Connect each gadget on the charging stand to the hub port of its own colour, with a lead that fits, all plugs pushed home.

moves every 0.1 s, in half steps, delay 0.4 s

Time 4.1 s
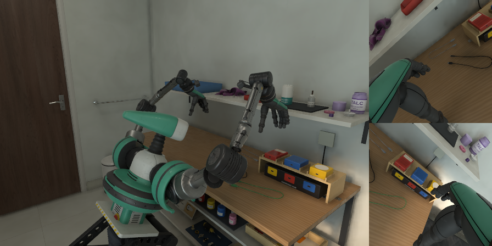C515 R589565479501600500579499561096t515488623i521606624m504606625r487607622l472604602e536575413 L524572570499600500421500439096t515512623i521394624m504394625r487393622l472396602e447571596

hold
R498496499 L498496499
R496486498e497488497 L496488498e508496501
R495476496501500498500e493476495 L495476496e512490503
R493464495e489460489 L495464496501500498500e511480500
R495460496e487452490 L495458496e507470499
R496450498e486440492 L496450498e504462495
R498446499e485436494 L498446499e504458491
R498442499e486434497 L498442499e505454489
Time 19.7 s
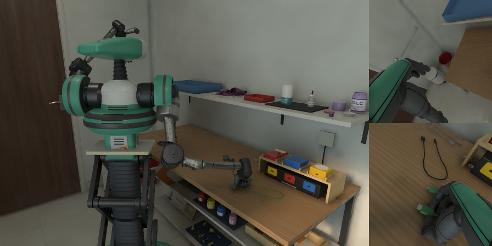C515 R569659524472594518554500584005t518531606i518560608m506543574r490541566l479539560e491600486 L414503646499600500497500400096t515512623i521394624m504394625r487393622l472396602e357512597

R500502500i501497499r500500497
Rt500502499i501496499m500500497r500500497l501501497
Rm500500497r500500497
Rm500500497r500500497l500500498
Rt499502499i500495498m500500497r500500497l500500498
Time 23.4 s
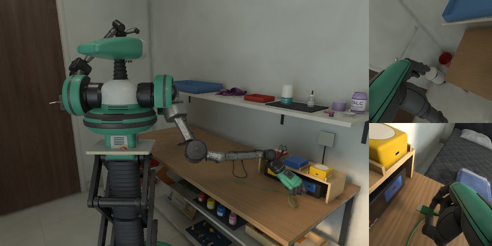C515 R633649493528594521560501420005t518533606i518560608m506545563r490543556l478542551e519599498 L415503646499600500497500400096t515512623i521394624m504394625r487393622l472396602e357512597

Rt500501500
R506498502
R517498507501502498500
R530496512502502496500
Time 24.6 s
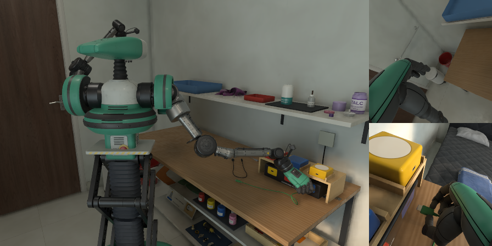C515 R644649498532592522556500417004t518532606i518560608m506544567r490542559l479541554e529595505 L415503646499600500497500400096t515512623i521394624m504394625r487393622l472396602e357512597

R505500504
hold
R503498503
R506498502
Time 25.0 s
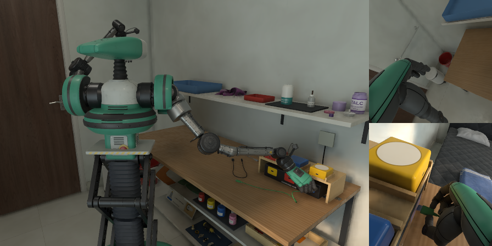C515 R647649500532592522555500417004t517532606i518560608m506544567r490542559l479541554e532594507 L415503646499600500497500400096t515512623i521394624m504394625r487393622l472396602e357512597

Rt501502499i501496499
Rt501502498m500500499
R501500503t501503498r500500499l500500499
Ri501495498m500501498r500501498l500500498
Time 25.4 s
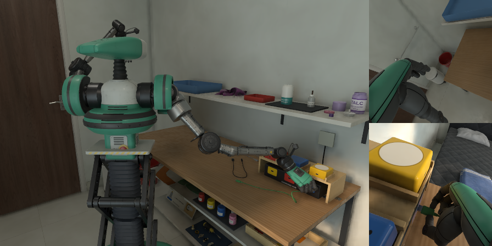C515 R647649500532592522555500417004t517532606i518560608m506544567r490542559l479541554e533593507 L414503646500600500497500400096t515512623i521394624m504394625r487393622l472396602e357512597

Rm500501498r500501497
Rm500501498l500501498
Rt501505497i501493496m500500499l500501499
Rt502511494i502487492m500499501r500500501l500500501
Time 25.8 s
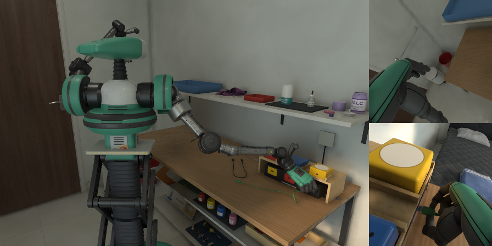C515 R647649500532592522555500417004t517533606i519560608m506544566r490542559l479541553e533593507 L414503646500600500497500400096t515512623i521394624m504394625r487393622l472396602e357512597

Rt503519489i504480487m500499501
R501500503500502500500t504520488i505479486m500500499r499500500l501500500
Rt503521487i505478486l500500499
R503500503498504499500r500500498
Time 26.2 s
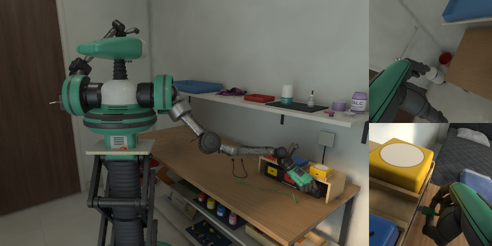C515 R647649500532592522555500417004t517533606i518560608m506545564r490543557l478542551e533593507 L414503646499600500497500400096t515512623i521394624m504394625r487393622l472396602e357512597

R505500504497506497500
R504502506495510496500
R503502508493512495500
R505500509498510499500
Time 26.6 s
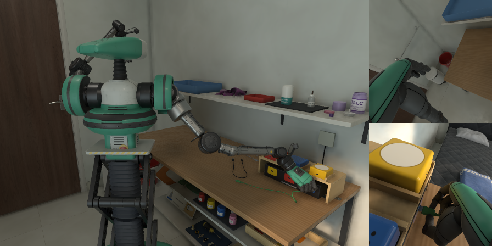C515 R647649500533592521555500416004t517533606i518559609m506545563r490543557l478541552e533593508 L414503646499600500497500400096t515512623i521394624m504394625r487393622l472396602e357512597

R508500508504504502500
R507500505506500502500
hold
hold
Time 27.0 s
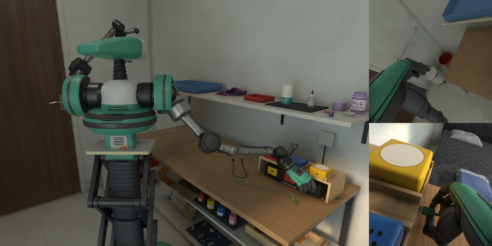C515 R648649500536592516549496413004t516533606i518560609m506545563r490542556l478541551e533594510 L414503646500600500497500400096t515512623i521394624m504394625r487393622l472396602e357512597

R507498505501500503500
R507498505503498503500
R508498506507492505500
R511498505507486503500
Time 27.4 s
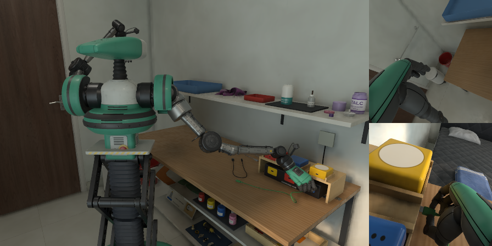C515 R648650500535592518548499412004t516533606i518560609m506545563r490542556l478541551e534593510 L414503646500600500497500400096t515512623i521394624m504394625r487393622l472396602e357512597

R513498505502490501500
R510498506495498496500t506521488i505477484r500501500l501501500
R509496510495504496500
R511496511497506497500
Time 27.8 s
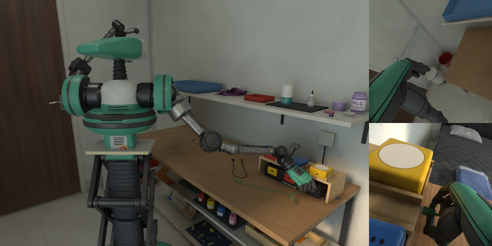C515 R648650501532592521551502414003t515534606i518559609m506545563r490542556l478541551e535592510 L414503646500600500497500400096t515512623i521394624m504394625r487393622l472396602e357512597

hold
hold
hold
hold
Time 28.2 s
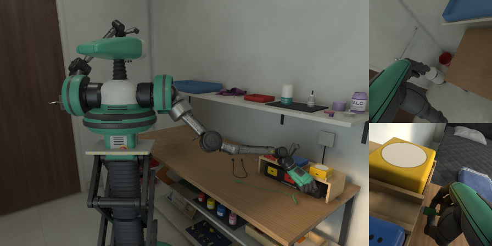C515 R648650501533592520551500414002t514534606i518559609m506545563r490543556l478542551e535592510 L414503646500600500497500400096t515512623i521394624m504394625r487393622l472396602e357512597

hold
R509496510495502496500
R509496510494506493500
R511494511497506497500
R511494511506504502500
R513494510510496506500t508521488i505478483
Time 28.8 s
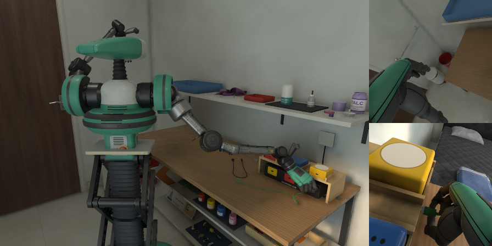C515 R648650501534592518550499413002t514534606i518559609m506545563r490543556l478542551e535593510 L414503646500600500497500400096t515512623i521394624m504394625r487393622l472396602e357512597

R514494508510488506500
R514494508506486502500
R514496508499488497500
R513498510492494492500
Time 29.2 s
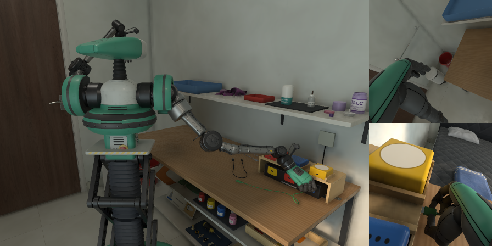C515 R648650501533592519548501412002t514534606i518559609m506545563r490543556l478542551e535592511 L414503646500600500497500400096t515512623i521394624m504394625r487393622l472396602e357512597

R512498514489500489500
R514498514492508492500
R514496514499512497500
R514494512502508501500
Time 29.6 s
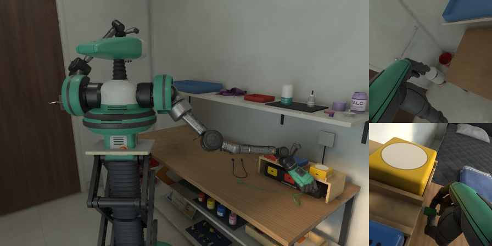C515 R649650501532592522554501416002t514534606i518559609m506545563r490543556l478542551e535592510 L414502646500600500497500400096t515512623i521394624m504394625r487393622l472396602e357512597

R514492512504500502500t506521487i505478485
R514492512
hold
R512492512501498498500
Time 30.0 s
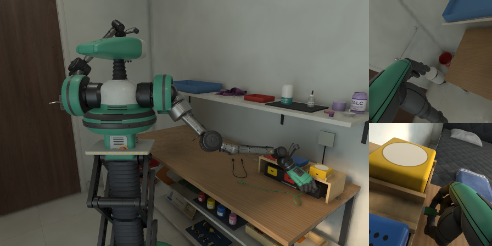C515 R649650501535592518549498413002t514534606i518559608m506545563r490543556l478542551e535593511 L414502646500600500497500400096t515512623i521394624m504394625r487393622l472396602e357512597

hold
hold
hold
hold
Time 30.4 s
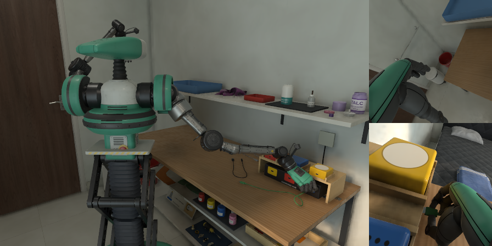C515 R649650501533592519550500413002t513534606i518558608m506545563r490543556l478542551e536592511 L414502645500600500497500400096t515512623i521394624m504394625r487393622l472396602e357512597

hold
hold
hold
hold
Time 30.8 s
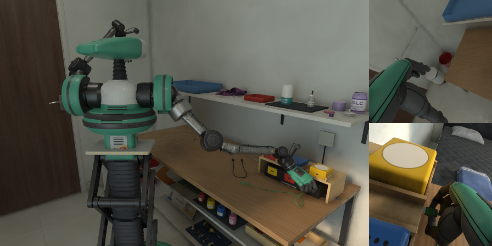C515 R649650501533592519550500413002t513534606i518559608m506545563r490543556l478542551e536592511 L414502646500600500497500400096t515512623i521394624m504394625r487393622l472396602e357512597

hold
hold
hold
hold
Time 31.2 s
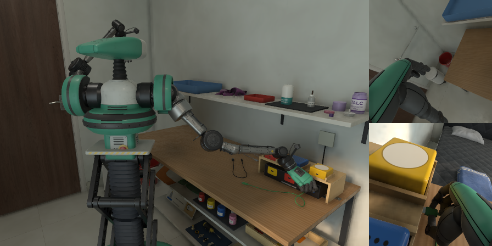C515 R649650501533592519550500413002t513534606i518559608m506545563r490543556l478542551e536592511 L414502646500600500497500400096t515512623i521394624m504394625r487393622l472396602e357512597

hold
R512494512495502496500
R512492514492506494500
R512492514497506497500
R514490514506504502500
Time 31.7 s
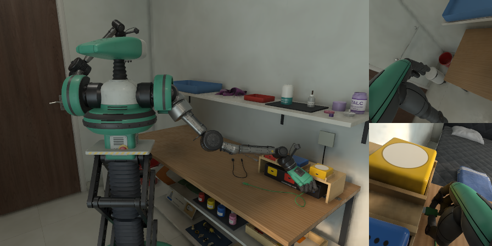C515 R649650501533592519550500413002t513534606i518559608m506545563r490543556l478542551e536592511 L414502646500600500497500400096t515512623i521394624m504394625r487393622l472396602e357512597

R515490511511494505500
R515490511511488505500
R515492511506486502500
R515494511499488497500
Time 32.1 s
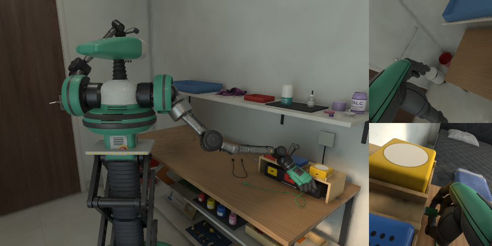C515 R649650501535592516547498412002t513535606i518559608m506545563r490543556l478542551e536592512 L414502646500600500497500400096t515512623i521394624m504394625r487393622l472396602e357512597

R514496512492494492500
R514496514489500489500
R515496517492508492500
R515494517497512497500
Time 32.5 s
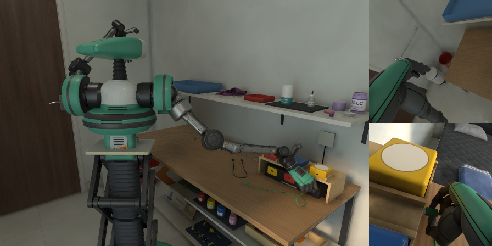C515 R649650501530592523553504415002t512535606i518559608m506545563r490543556l478542551e537591511 L414502645500600500497500400096t515512623i521394624m504394625r487393622l472396602e357512597

R515494515502506501500
R515494515504498502500
hold
R516494513
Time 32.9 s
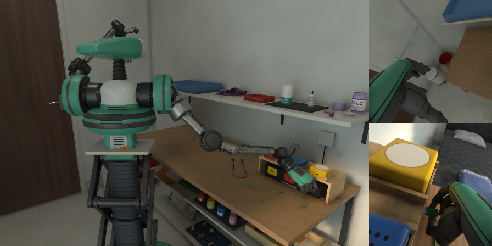C515 R649650501534592518551498414002t512535605i518559608m506545563r490543556l478542551e536592512 L414502646500600500497500400096t515512623i521394624m504394625r487393622l472396602e357512597

hold
hold
hold
R512494514499502497500
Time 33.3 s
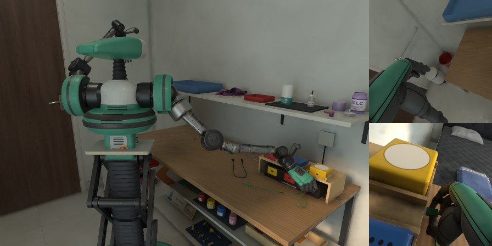C515 R649650501533592519550500413002t511535605i518559608m506545563r490543556l478542551e536592512 L414502645500600500497500400096t515512623i521394624m504394625r487393622l472396602e357512597

R510494513499504497500
R507494514501508498500
R505494513501510498500
hold
hold
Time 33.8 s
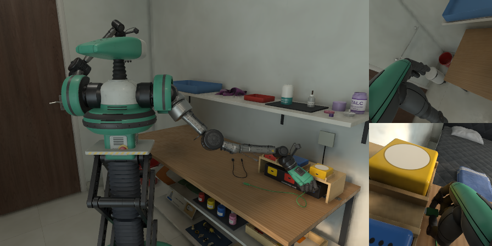C515 R649650501534592518549499413001t511535605i518559608m506545563r490543556l478542551e536592512 L414502645500600500497500400096t515512623i521394624m504394625r487393622l472396602e357512597

R508494512
hold
hold
R506492511499504497500
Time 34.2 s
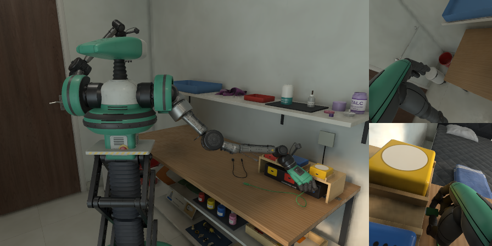C515 R649650501535592517545500411001t511535605i518559609m506545563r490543556l478542551e536592513 L414502646499600500497500400096t515512623i521394624m504394625r487393622l472396602e357512597

R506492511499508497500
R506492511501512498500
R506492511500514500500
hold
R508492512499504497500
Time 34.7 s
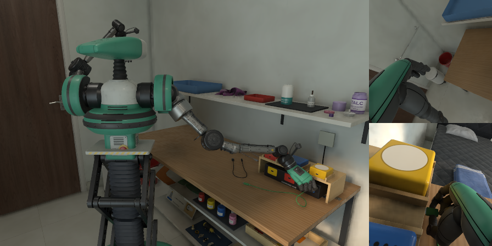C515 R649650501535592516543500410001t511535605i518559609m506545563r490543556l478542551e536592513 L414502645500600500497500400096t515512623i521394624m504394625r487393622l472396602e357512597

R509492510
hold
hold
R504494506t508517490i504480487m500500499e500498494
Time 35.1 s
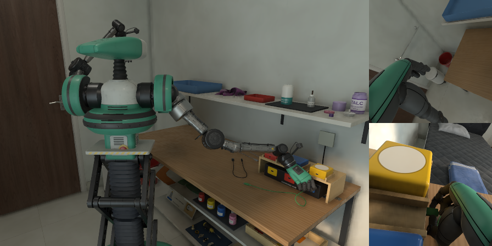C515 R649649502536592514536500407002t511535606i518559609m506545563r490543556l478542551e538591515 L414502646500600500497500400096t515512623i521394624m504394625r487393622l472396602e357512597

R500494504t508514492i504483489e496502490
R497496501499494502500t507512493i503484490
R494498498498490504500t507511494i503486492
R494498493498482506500t505510494i503487492
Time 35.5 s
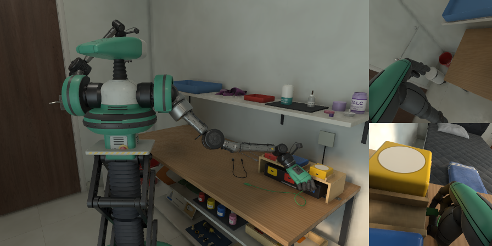C515 R649649501536592514536499407002t511535606i518559609m506545563r490543556l478542551e537592515 L414502646500600500497500400096t515512623i521394624m504394625r487393622l472396602e357512597

R493500491497476507500t504510495i503487493
R496500490496474509500t501506497i500491495
R497500492496478509500t501507496i497490494
R498500495498486506500t501504498i497493496l500500499
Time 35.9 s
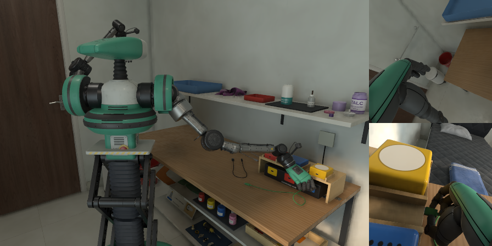C515 R647649501532593515544500410003t516534606i522559609m506545562r490543556l478542551e536592512 L415503646499600500497500400096t515512623i521394624m504394625r487393622l472396602e357512597

Ri500494496
Rm500500501l500499500
hold
Ri501493497r500499501l500500501
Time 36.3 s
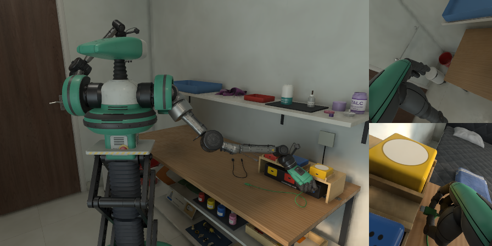C515 R647650500526595517555500417003t515533606i519559609m506545562r490543556l478542551e535592509 L414503646499600500497500400096t515512623i521394624m504394625r487393622l472396602e357512597

R500500500497502501500
R502498501494502504500
R503496503491502507500
R503496503491500507500
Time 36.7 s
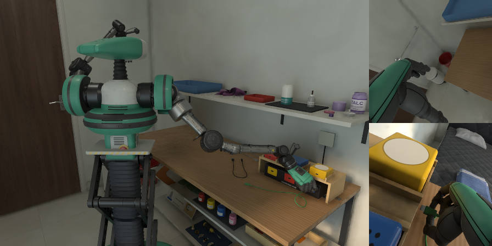C515 R647650499526595518556500417003t516533606i518559609m506545563r490543556l478541551e535592508 L415503646499600500497500400096t515512623i521394624m504394625r487393622l472396602e357512597

R503498503494500504500
R503498503
R503500503
R504500502
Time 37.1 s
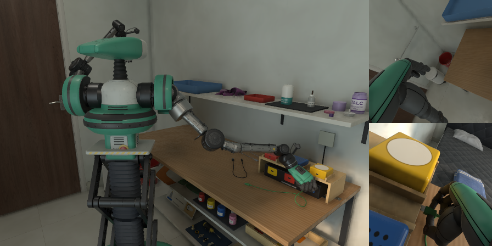C515 R647649500522597512555498416004t516533606i518559609m506545563r490542557l478542551e537590510 L415503646499600500497500400096t515512623i521394624m504394625r487393622l472396602e357512597

R506498502
hold
R505498504
hold
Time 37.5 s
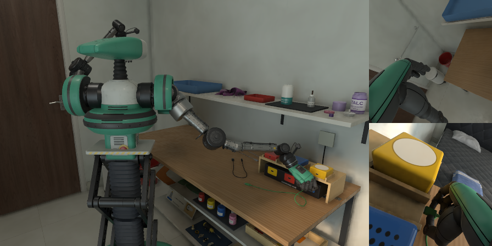C515 R648649500522597511555498416004t516533606i518559609m506545563r490542557l478542551e538589511 L414503646499600500497500400096t515512623i521394624m504394625r487393622l472396602e357512597

R505498504t500506497i502492496
R505498504500500500500i502491495r499501499
Rt500507496i502490495
Rt501508496i502489494
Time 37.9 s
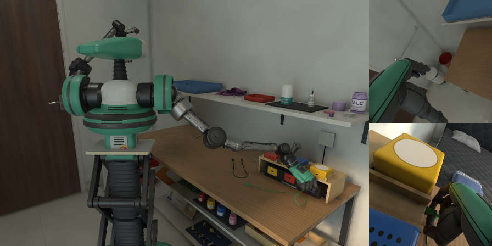C515 R648649500522597511555498416003t515533606i518559609m506545563r490542557l478542551e539589511 L414503646500600500497500400096t515512623i521394624m504394625r487393622l472396602e357512597

Rm500500499
hold
R503498503500500500500t502510495i502487493
R502498505500502500500t502513494i502484491
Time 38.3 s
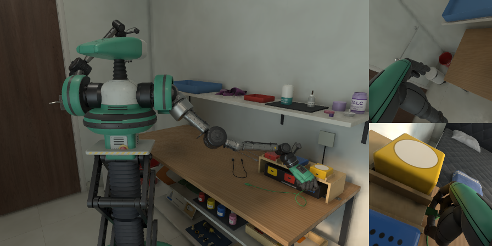C515 R648649500521597511554498416003t514534606i519559609m506545563r490543556l478542551e539588512 L414503646499600500497500400096t515512623i521394624m504394625r487393622l472396602e357512597

R502498505498506499500t502513493
R502498505496508498500
R501498507495508496500
R501498507493508495500l501500499
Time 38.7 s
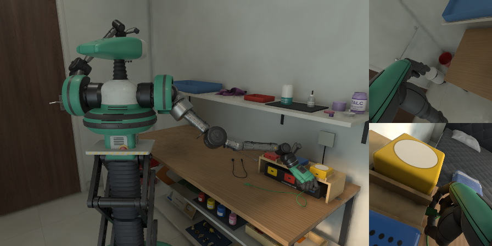C515 R648649500521597511554498416002t513534606i521559609m506545562r489543556l478542551e540588512 L414503646499600500497500400096t515512623i521394624m504394625r487393622l472396602e357512597

R504498506495508496500
R504498506502508501500
R506498507509508504500
R507496505512508507500
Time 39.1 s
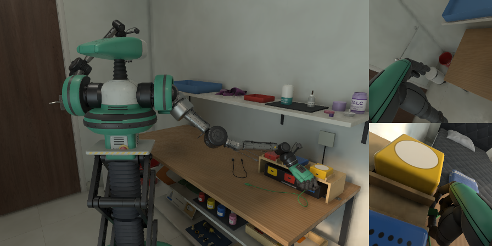C515 R648649501524597507549494413002t512534606i520558609m506545562r489543556l478542551e540588513 L414503646499600500497500400096t515512623i521394624m504394625r487393622l472396602e357512597

R507496505510508506500
R506496507504504502500
R507496509499498497500
R507498509495496496500
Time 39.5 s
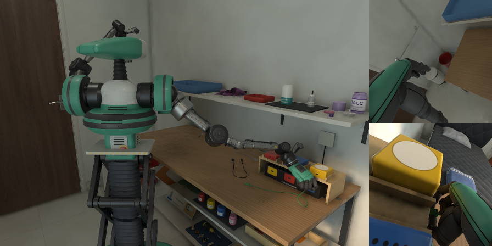C515 R648649501522597509544499410002t510535606i520558609m506545562r489543556l478542551e543586515 L414503646500600500497500400096t515512623i521394624m504394625r487393622l472396602e357512597

R509496510493498495500
Rt507513493
hold
hold
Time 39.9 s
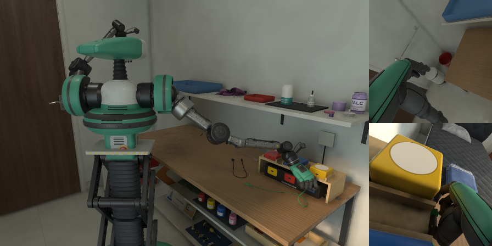C515 R649649501522597509543499410001t510535606i520558609m506545562r489543556l478542551e543585516 L414502646500600500497500400096t515512623i521394624m504394625r487393622l472396602e357512597

hold
R504496506501498498500t508511494i501487492
R499498502501496498500t507510494i500488493
R493500497502492501500t507509495
R485502489502488501500i502489494
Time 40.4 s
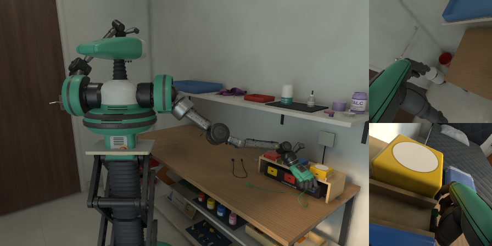C515 R649649501523597507543497410001t510535606i520558609m506545562r489543556l478542551e543585516 L414502646500600500497500400096t515512623i521394624m504394625r487393622l472396602e357512597

R471502481504486502500t504508495i502490495
R457504469503484503500t502505497i502493497r500500499
R440508462503486503500t501504498i501494497
R429516458502490501500m500500501r500500501l500500501
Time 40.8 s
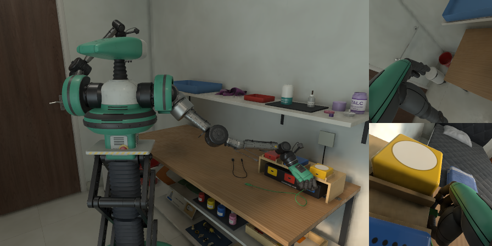C515 R647649501522597510547498412002t514534606i518559609m506545562r489543556l478542551e540588513 L414503646499600499498499400096t515512623i521394624m504394625r487393622l472396602e357512597

R425526456502494501500r500500501
R432532461t501505497i501492496
R447532472t501504498i501493497r500500499
R463528480i501494497
